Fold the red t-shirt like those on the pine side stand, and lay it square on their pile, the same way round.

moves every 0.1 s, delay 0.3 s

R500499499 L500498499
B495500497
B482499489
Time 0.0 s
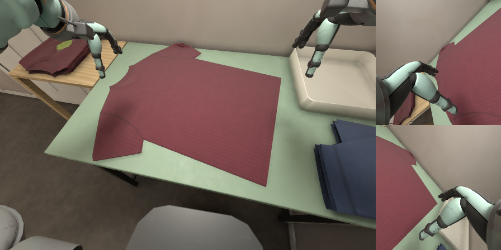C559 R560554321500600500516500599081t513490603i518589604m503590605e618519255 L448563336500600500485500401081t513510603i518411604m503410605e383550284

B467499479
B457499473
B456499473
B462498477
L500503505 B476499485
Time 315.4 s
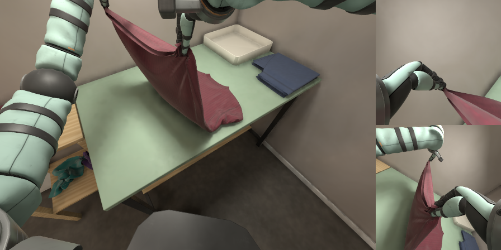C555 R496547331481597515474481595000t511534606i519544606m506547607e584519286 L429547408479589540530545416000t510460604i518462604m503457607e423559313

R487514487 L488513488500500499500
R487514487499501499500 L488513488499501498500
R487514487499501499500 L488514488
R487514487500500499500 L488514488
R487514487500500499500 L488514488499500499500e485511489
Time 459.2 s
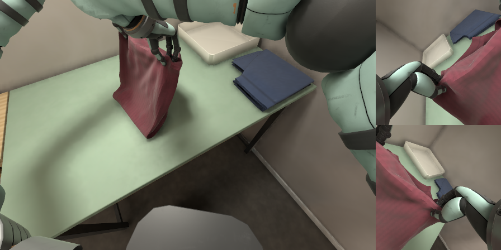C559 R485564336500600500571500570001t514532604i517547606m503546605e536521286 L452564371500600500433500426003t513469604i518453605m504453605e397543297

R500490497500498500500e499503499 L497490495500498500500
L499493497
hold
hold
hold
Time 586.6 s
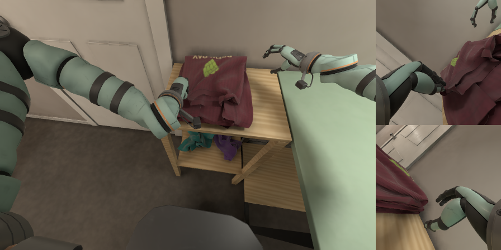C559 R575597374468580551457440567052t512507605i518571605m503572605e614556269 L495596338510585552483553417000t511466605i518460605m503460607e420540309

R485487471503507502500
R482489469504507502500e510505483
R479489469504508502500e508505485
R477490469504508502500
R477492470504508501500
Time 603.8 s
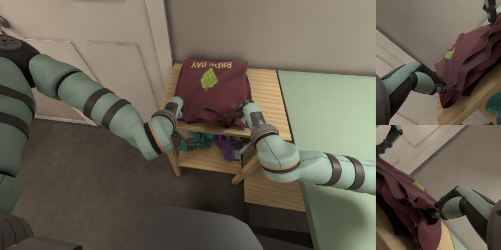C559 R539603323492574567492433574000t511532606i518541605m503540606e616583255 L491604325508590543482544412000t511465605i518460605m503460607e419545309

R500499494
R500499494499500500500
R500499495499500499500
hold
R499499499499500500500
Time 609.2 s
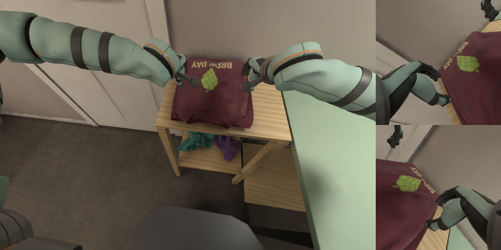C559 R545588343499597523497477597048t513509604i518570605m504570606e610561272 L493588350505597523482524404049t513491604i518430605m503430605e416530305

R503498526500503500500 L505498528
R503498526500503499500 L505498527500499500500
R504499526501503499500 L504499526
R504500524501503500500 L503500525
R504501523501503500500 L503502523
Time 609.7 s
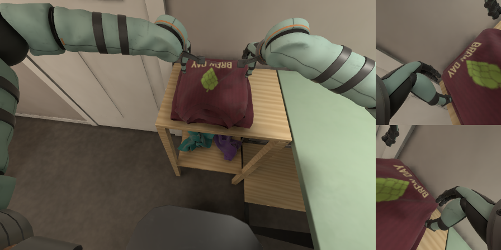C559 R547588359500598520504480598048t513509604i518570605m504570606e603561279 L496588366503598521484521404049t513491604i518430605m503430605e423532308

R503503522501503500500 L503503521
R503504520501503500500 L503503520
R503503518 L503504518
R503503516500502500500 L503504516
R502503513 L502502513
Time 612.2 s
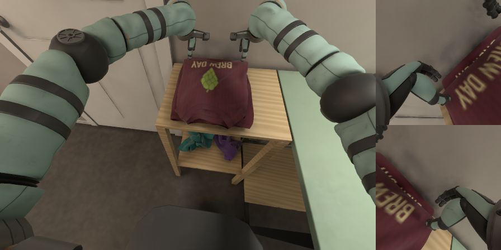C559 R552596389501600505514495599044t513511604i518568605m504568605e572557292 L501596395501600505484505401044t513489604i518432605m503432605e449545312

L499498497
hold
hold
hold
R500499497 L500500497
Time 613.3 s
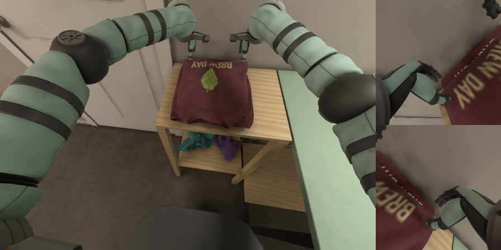C559 R552598389500600504514496599044t513511604i518568605m504568605e572557292 L501598394501600505484505401044t513489604i518432605m503432605e449546312

R500503497 L500504498
R500503497499500500500 L500504497
R500503497 L500503497499500500500
R500503497 L499503498
R500504497 L499504498
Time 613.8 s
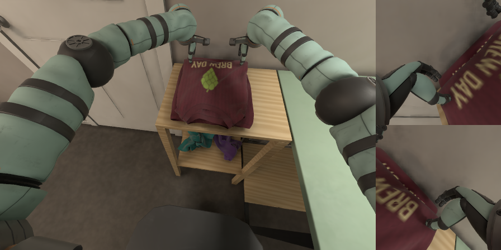C559 R552601389501600504514496599044t513511604i518568605m504568605e571559292 L501601395500600504484504401044t513489604i518432605m503432605e450548312

R500504497 L500504498
R500504497499500500500 L500504498
R500504497 L500503498
R500503497 L499503497499500500500
R500503496 L499504497
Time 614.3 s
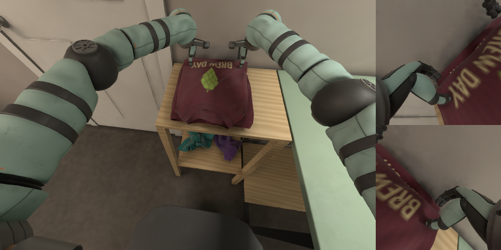C559 R552604389500600503514497599044t513511604i518568605m504568605e570560292 L502604395501600503484503401044t513489604i518432605m503432605e452550311

R500503496 L500504498
R501504497499500501500 L500503498
R500503497 L500502497
L499501497
R500499497
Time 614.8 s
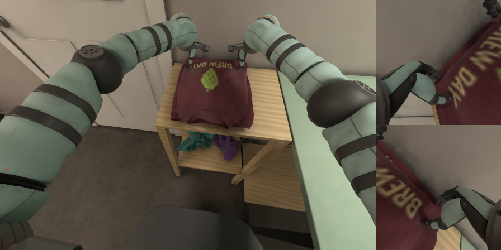C559 R553607389500600502514498599044t513511604i518568605m504568605e568561292 L502607395500600502484502401045t513489604i518432605m503432605e454552311

hold
Rt499500501 Lt499500501
hold
hold
hold
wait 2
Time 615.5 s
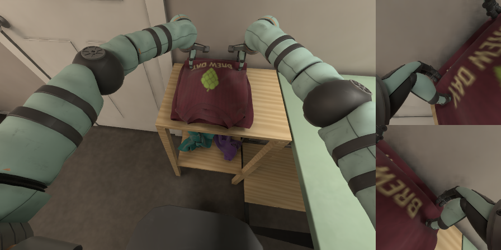C559 R553608389500600501514499599044t513511605i518568605m504568605e566561293 L502608395501600502484502401044t513489605i518432605m503432605e454553311

hold
Lt499500499
Rt499500499
hold
Rt500502499i500497500m500498500 Lt500497500i500503500m500503500
R500499496t500505500i500495500m500496500 L499499498500500501500t500495500i500505500m500505500
Ri500495500m500496500 L499499497i500505500m500505500
R500499496i500495500m500496500 Lt500495500i500505500m500505500
R500499496t500504500i500495500m500496500 L499499497i500505500m500505500
R500499496t500504500i500495500m500496500 L499499497t500496500i500505500m500505500
R500499496501501500500t500504500i500495500m500496500 L499499497t500496500i500505500m500505500
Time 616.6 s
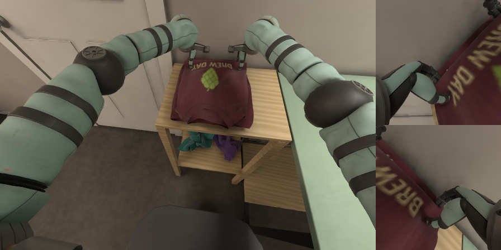C559 R552608389500600501514499599036t513514604i518563605m504564605e567561293 L502608395500600501484501401037t513486604i518437605m503437605e454553311

R500499496t500504500i500495500m500496500 L499499496t500495500i500505500m500505500
R500499496t500505500i500495500m500496500 Lt500495500i500505500m500505500
R500499496500500499500i500495500m500496500 L499499497t500495500i500505500m500505500
Rt499505500i500495500m500496501 L499499496t500494500i500505500m500505500
R500499496t499506500i500494500m500496501 Lt500494500i500506500m500505500
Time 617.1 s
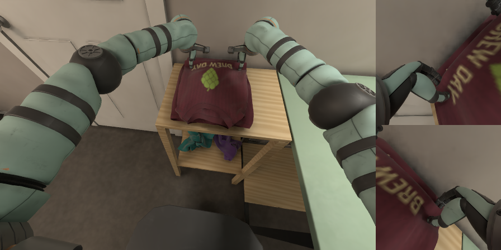C559 R552608388500600502515498599026t513518605i518555605m504558605e570562292 L502608394500600502484501401026t513483605i518444605m503444605e453552312

Ri500494500m500495500 L499500497t500494500i500506500m500505500
R500499497t500506500i500494500m500494500 L500500496t500493500i500506500m500505500
R500499497t500507500i500493500m500494500 Lt500492500i500506500m500505500
R500500497t500508499i500493499m500495500 Lt500491499i500507499m500506499
R500500497t500509499i500492498m500494499 L499500498t500496499i500508498m500507499
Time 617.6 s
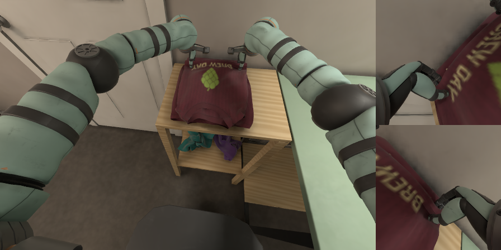C559 R553608387501600502515498599015t513522605i518549606m504552606e571562292 L502608393500600502484502401015t513479605i518451606m503451606e452552312

Rt500504499i499492498m500494500 Li500508498m500507499
Ri499497499m500494500 Li500502499m500507499
Rm500494499 Lt501488497i499505498m501503498
Rt500512497i499494498m500497498 L499500497t502475493i498513495m501507496
Rt501525492i498486494m500494496 Lt504465485i498519490m501511493
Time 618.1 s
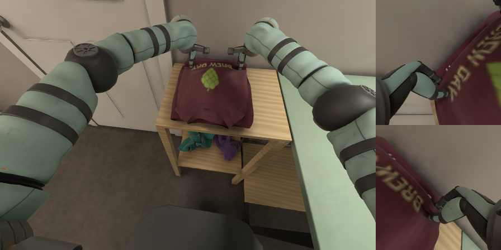C559 R552608387500600502515498599008t513523606i519543606m504544606e572563292 L502608393500600502484502401009t512478606i518456606m503456606e451552312

Rt503535485i497479489m501490493 Lt504463483i497521489m501512493
Rt504538482i496478487m501489493 Li497521488m500513493
R500499498
Ri496478487 Lt505465483i497522488
hold
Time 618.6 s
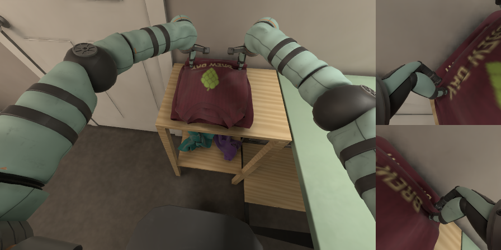C559 R552608387500600502515498599003t513525605i518541605m501542605e572563292 L502608393500600502484502401004t512474605i518458606m504457606e451552312

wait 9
R500499498501500500500 L499500498
R500497498502500500500 L499498499501500499500
R500496499502499500500 L499497499502499499500
R500495499502499500500 L499496499502499499500
R500495499503500499500e502497500 L500495499503500499500
R500496500504500499500 L500496499504500500500
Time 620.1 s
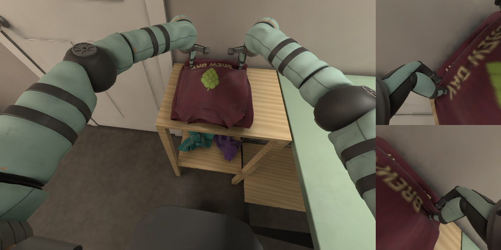C559 R552608387500600503515497599003t513526605i518541605m501542605e573563291 L502607393500600502484502401004t513473605i518457606m504457606e450551312

R501496500504500500500 L500497500504500500500
R500497500504500500500 L500497501504500499500m501514492
R500497501504500499500 L499498501504500499500
R500498501504500499500 L499498501504500499500
R500498501504500500500 L500498501504500499500
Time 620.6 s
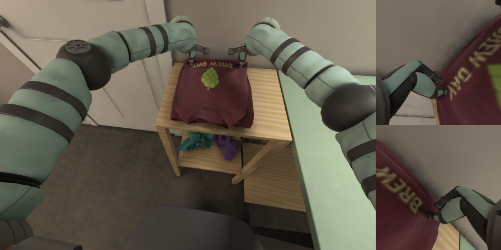C559 R553606388501600509514491599003t513526605i518541605m501542605e576562291 L502606394501600508485508402003t513473605i518457606m504456606e448550312

R501498501505500500500 L500498501504500499500i497523487
R501498501505500499500 L500498501505500500500
R500498501504500499500 L500498501505500500500e504500500
R500499502504499500500 L500499502504500499500
R500499501505500500500 L500499502504500499500
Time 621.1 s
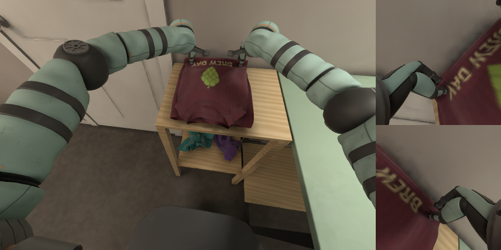C559 R553606390502599517514483598003t513526605i518541605m501542605e578563290 L502606396503599516485516402003t512473605i518457606m502457606e447550312

R500499501505500499500 L500499501505500499500
R500499501504500499500 L500499501505500499500
R500499501504500500500 L499500501504500500500
R500499501504500500500 L499500501504500500500
R500499501504500499500 L500499501504500499500
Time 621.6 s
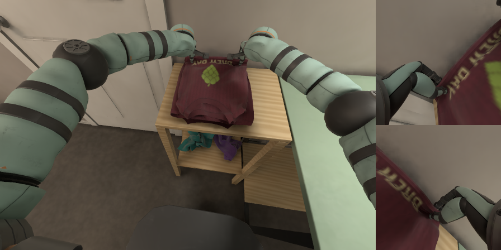C559 R553606392504597525513475596003t513526605i518541605m501542605e578565289 L502606398504597524485525404003t512473605i518457606m502457606e446550312

R500499501503500499500 L500499501503500499500
R500500500503500500500 L500499501503500500500t505465483
R500500500503500500500 L500499500503500500500
R500499500 L499499500
L499499499501500499500
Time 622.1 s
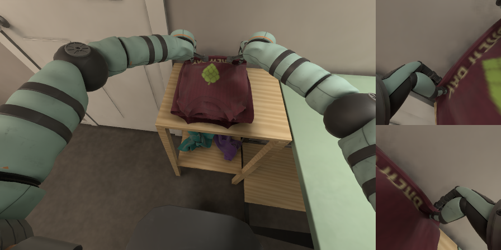C559 R553606394505595531513468594002t513526605i518541605m501542605e579566289 L502606399505595531485531406003t512473605i518457606m502457606e446551312

R500498499501500500500
hold
R500499498
hold
hold
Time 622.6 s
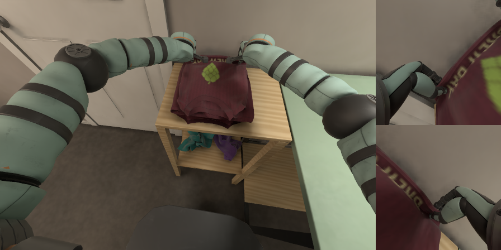C559 R553606394505594534513466593002t513527605i518541605m501542605e579567289 L502606400506594533485534407003t512472605i518457606m502457607e446552312

L499500500
hold
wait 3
Rt503531486i497481490m503492495 Lt504470486i498520490m502511493
Rt501517494i499495497m502501498 Lt502484494i499506496m501500497
Rt500500499i500511500m501511500 Lt501501499i500491500m500489500
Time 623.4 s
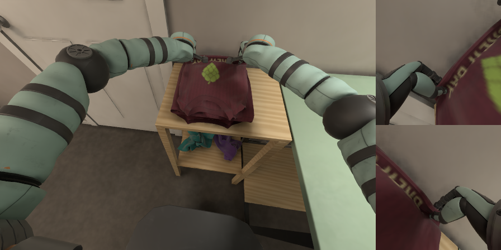C559 R553606394504594534513465593002t513527605i518541605m501542605e579567289 L502606400506594533486534407003t512472605i518457606m502457606e446552312

Rt500495500i500514500m499512500 Lt500506500i500487500m499489500
Rt500493500i499514499m500512500 Lt500508500i500488499m500489499
Rt500493500i499511499 Lt500508500i500491499m500494499
Rt499494500i500503500m500503500 Lt500507500i500497499m500498499
Ri500499500 Li500501500
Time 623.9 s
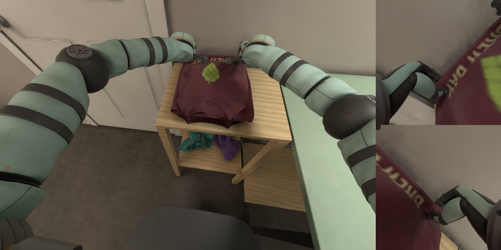C559 R553606394505594534513465593015t513525604i518553606m503553605e579567289 L502606401506594533486534407015t513474604i518447606m503446606e446552312

Rm500499500
Rt500505500i500500499 Lt500496500i500501500m500501500
Rt501511498i500498499m500498499 Lt501488498i500504499m500503499
Rt501516497i500494499m500496499 Lt501482496i500508498m500505499
Rt501514496 Lm500505498
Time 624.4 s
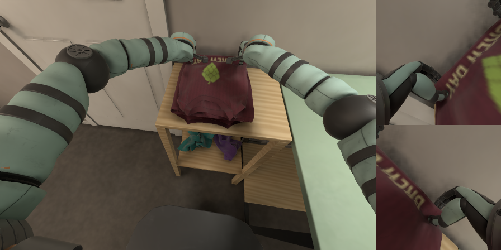C559 R553606394505594534513465593025t512520604i518558605m503558605e579567289 L502606400506594533486534407025t513480604i518443605m503443605e446552312

Rt501508498 Lt501493498i500504499m500503499
Rt500502500i500498500m500498500 Lt500499500i500501500m500502500
Rt500498501i499500500 L500498498t500502501i500499501m500501501
Rt499497501m500499500 Lt499503502
Ri500501500 Li500499500
Rt499497501 Lt499502501
R500496498i501501500 L500497498
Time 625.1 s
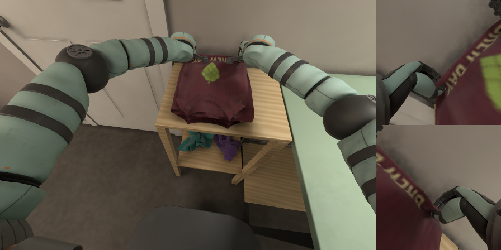C559 R553606394505594534513465593010t514532603i517554604m503554605e579567289 L502606400506594533486534407009t513469603i518447605m503447605e446552312

R500493498t500498501 L500494497501500501500t500502500
R499490498501500499500t500498501i500501501 L499490497
R499488497 L499488497501500500500
R500487496 L499486497502500500500
R500485496501500500500 L500485497502500500500i500499501
R500485497502500500500t500496500i500499500m500502501 L500485496502500499500
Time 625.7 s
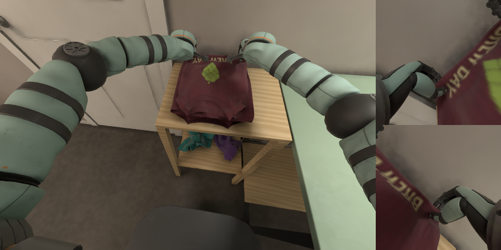C559 R553604394505594535513465593015t513528604i518556605m503554605e579566289 L502604400505594534485535407012t513472604i518446604m503448605e445551312

R500485496503500500500t500494500i500501500m500503501 L499484496502500499500
R500485495503500499500 L499485495502500500500
R499486494502500499500 L499486494503500500500e498492500
R499487492502500500500e505495499 L499487492503500499500
R499489491503500500500 L499489491503500499500t500500501
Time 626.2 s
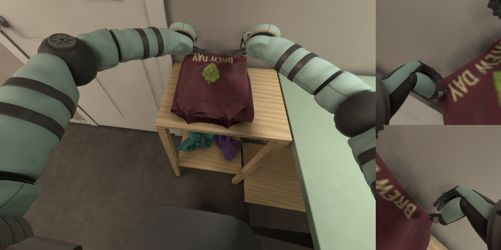C559 R553596393506592538513461591020t513524605i518556606m503556605e583564288 L502596399506592538486538409013t513472604i518445605m503448605e442547312

R499491491503500500500 L499490491
R500492492502500500500 L499492491502500500500
R500494494501500500500 L499494493t500506500i500498500m500495500
hold
R499498498
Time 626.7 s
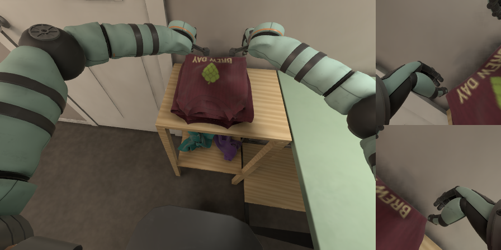C559 R553591390506590543513457589023t513522605i518557606m503557606e587563287 L502591396507590542486543411013t513472605i518445605m503448605e438543312

hold
hold
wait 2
R500494494501499500500t500497500i500503500m500504500 L498495493501501500500t500504500i500496500m500496500
R501490489t500491500i500509500m500509500 L496491488t500510500i500490500m500490500
R501488485501498499500t500486500i500514500m500514500 L495488485501502500500t500515500i500485500m500486500
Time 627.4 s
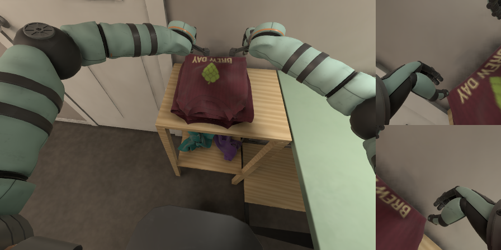C559 R553590389506590543513457589023t513522605i518557606m503557606e589563286 L502590395507590543486544411023t513478605i518443605m503443605e437542312

R501488482t500483500i500517500m500517500 L495487484t500518500i500483500m500483500
R501489481501497500500t500481500i500518500m500518500 L494488482500502499500t500518500i500483500m500482500
R502489480501496500500t500483499i500517499m500518499 L493489481500503499500t500517499i500486500m500482500
R503490478500497500500t500486498i500512498m500513499e517495490 L492491480501503500500t500513498i500490499
R504492477500497500500 L491492478501503500500i500493499m500493500
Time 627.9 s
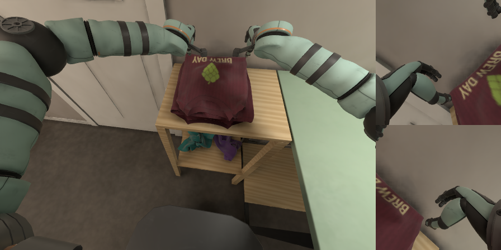C559 R553586383506589545510455589049t513509605i518571606m503570606e594563283 L500586389508589545484545412051t513492605i518428606m503429605e431539311

R505492476501496500500t500496499 L489493477500503500500e483492494
R505492474500495500500 L488493477500504500500
R507494473500495500500 L486493476500505500500
R508494472501495500500 L484494476500505500500
R508495472500495500500 L483495476500504500500
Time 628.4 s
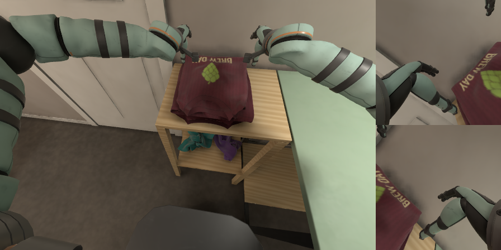C559 R555581371503588547504453588081t513490603i518586605m503589605e605561276 L496582378511589545479547414081t513510603i518412605m503411605e419535308

R508496472500495500500 L484496476500504500500
R508497473500495500500 L484497477500505500500
R508498473499495500500e517490479 L484499478500505500500e480496486
R508498474499495500500 L485499479500504500500
R507499475500495500500 L486498480499504500500
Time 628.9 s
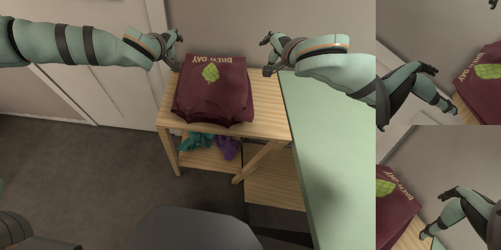C559 R559579356498588548495452588081t513489603i518586605m503589605e617559265 L487579365515588545472547417081t513511603i518411604m503410605e406533301

R507499477500495500500 L486499481499504500500
R506499478499495501500 L487499482500504500500
R506499480499496501500 L488499484500504500500
R506499482500496500500 L489499485500504500500
R505499484500496499500 L490499487499503500500
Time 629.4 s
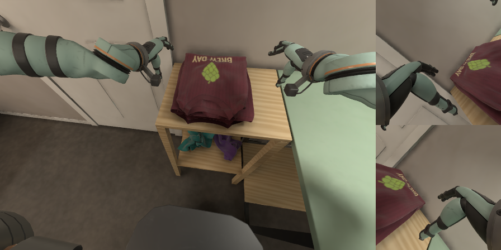C559 R563579343494588547487452587081t513489603i518586605m503589605e626554252 L479579354519588543465547419081t513511603i518411604m503410605e394531293

R504498486500497500500 L492498490500502500500
R502499491 L495498494500501500500
hold
hold
R500498500
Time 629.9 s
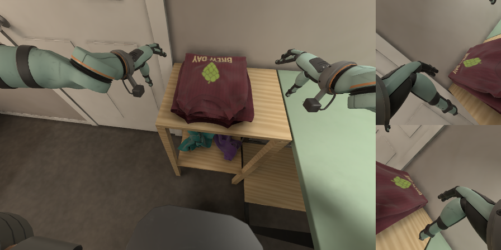C559 R566579333490588546481453586081t513489603i518586605m503589605e630550242 L474579347522588542460548422081t513511603i518411604m503410605e387531285

hold
hold
hold
R500499499 L500499499
L500499499
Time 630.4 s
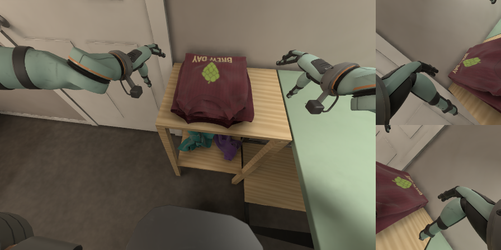C559 R566579333490588546481453586081t513489603i518586605m503589605e630549242 L473579346522588542460547422081t513511603i518411604m503410605e386531285

hold
hold
hold
hold
hold
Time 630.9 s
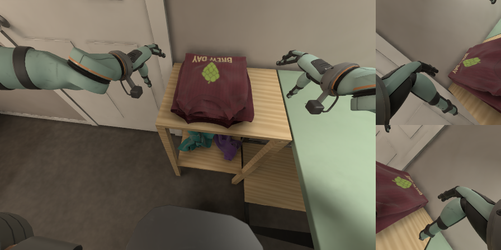C559 R566579333490588546481453586081t513489603i518586605m503589605e630549242 L473579346522588542460547422081t513511603i518411604m503410605e387531285

hold
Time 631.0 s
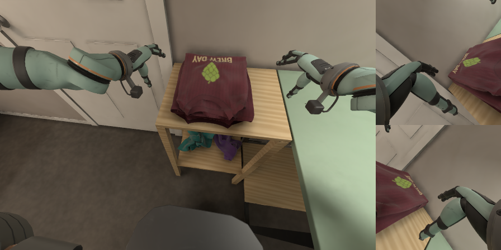C559 R566579333490588546481453586081t513489603i518586605m503589605e630549242 L473579346522588542460547422081t513511603i518411604m503410605e387531285

hold
hold
hold
hold
hold
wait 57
done
